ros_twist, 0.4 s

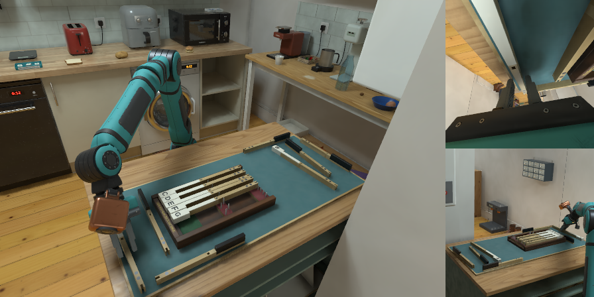R 865 -346 923, 58 13 -81, -21 98 0, 24. Camera 1342 -302 1520, -77 33 -55, 36 93 4

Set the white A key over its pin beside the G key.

twist: {linear: {x: 0.000, y: 0.003, z: 0.000}, angular: {x: 0.01, y: 0.00, z: 0.00}}
gripper: {position: 0.000}
